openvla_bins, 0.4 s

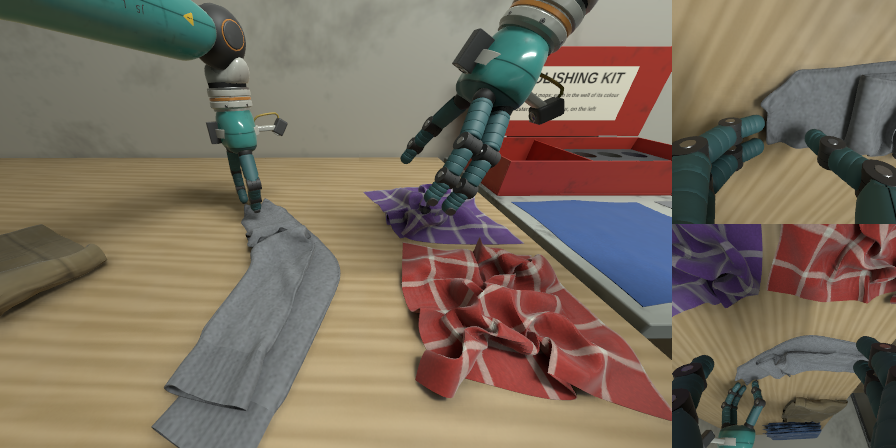R 110 -66 299, -48 74 47, 0 54 -84, 125, tips 0 -72 146, 12 71 146, -12 71 147. L -154 -47 439, 3 88 48, 48 41 -77, 35, tips 0 27 145, 12 -25 147, -12 -25 147. Base. Head 0 33. Camera 1055, 0 -84 -54

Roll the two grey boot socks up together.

128 128 128 128 128 128 253 128 128 128 128 128 128 128 128 128 130 119 119 135 126 130 71 128 128 128 128 128 128 128 128 128 128 128 128 128 128
